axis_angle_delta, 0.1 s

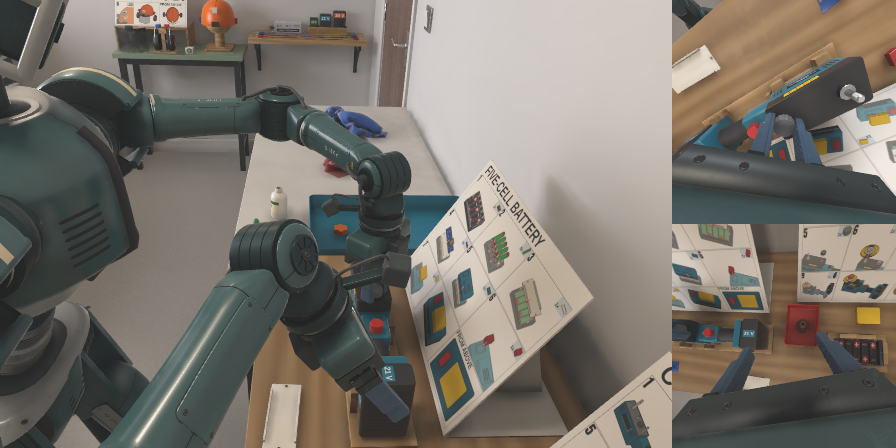R 473 -200 1077, 52 14 -84, 26 -97 0, 88. L 506 72 982, 0 0 -100, 68 73 0, 26. Base. Camera 390 -604 1511, 6 86 -51, 100 -5 4

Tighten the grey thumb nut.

right position: 0.0 0.0 0.0
left position: -0.1 0.1 0.0; rotation: 0.00 0.00 -1.00 3.2; gripper: 0.0
